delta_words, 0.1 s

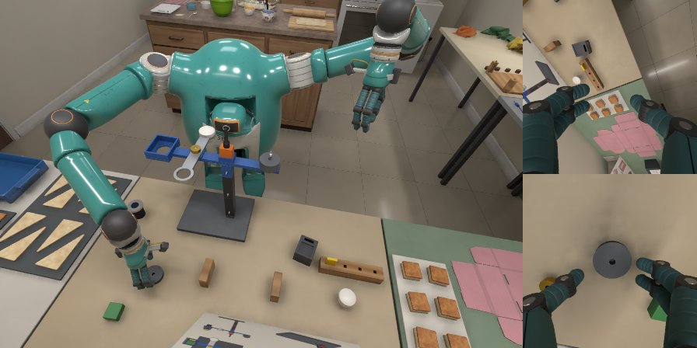R -302 762 319, 1 100 -1, 20 -1 -98, 64, tips 0 -41 145, 12 40 147, -12 40 147. L 286 381 555, 3 98 -20, 65 14 75, 50, tips 0 34 145, 12 -33 147, -12 -33 147. Base. Camera 805, 3 73 68, 100 -4 0

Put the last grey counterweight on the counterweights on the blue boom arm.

R right 3 down 7 near 1 tipaway 0t500500500i500500500m500500500 L right 0t500500500i500501500m500500500
